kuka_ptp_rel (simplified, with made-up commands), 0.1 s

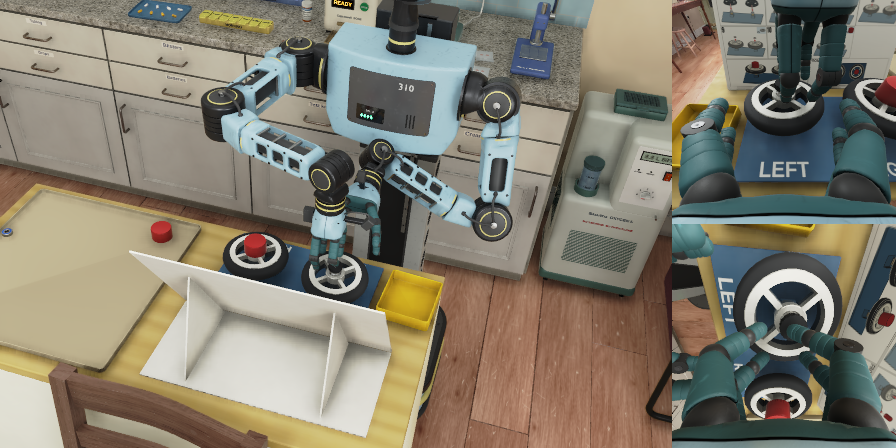R joints 88 20 -88 92 -92 91 -113, 460 -24 109, 0 1 -100, 100 8 0, 19, tips 19 -25 131, 19 11 126, -19 25 131, -19 -25 131. L joints 17 14 -77 130 -46 -97 153, 386 -5 108, 93 -1 -37, -1 -100 0, 112, tips 19 66 131, 19 -66 131, -19 -66 131, -19 66 131. Torso joints 690. Base. Camera 1495 290 1112, -73 -21 -64, -31 95 4

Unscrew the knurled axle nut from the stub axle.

R: PTP_REL {A1 -0.28, A2 0.17, A3 0.17, A4 0.87, A5 -0.18, A6 -0.04, A7 12.63}
R: GRIP(52.1)
R: SET_index({index_x 0.0, index_y 3.4, index_z 0.3})
L: PTP_REL {A1 0.02, A2 -0.08, A3 -0.01, A4 -0.07, A5 -0.01, A6 -0.02, A7 -0.02}
